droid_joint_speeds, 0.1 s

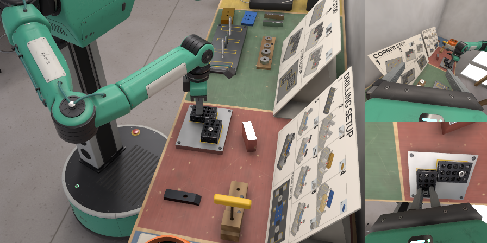R joints 70 25 -82 104 -107 94 42, 525 -45 55, -1 0 -100, 57 -82 0, 19. L joints 5 46 42 121 -78 85 -24, 468 434 331, 66 -68 -33, -71 -70 2, 110. Torso joints 689. Base. Camera 1074 -786 886, -46 55 -69, 80 59 -7

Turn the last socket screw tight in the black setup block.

[0.15, -0.01, -0.19, -0.01, 0.10, -0.11, -2.05, 0.83, 0.00, 0.00, 0.00, 0.00, 0.00, 0.00, 0.00, 0.00, 0.000, 0.000, 0.000, 0.00]
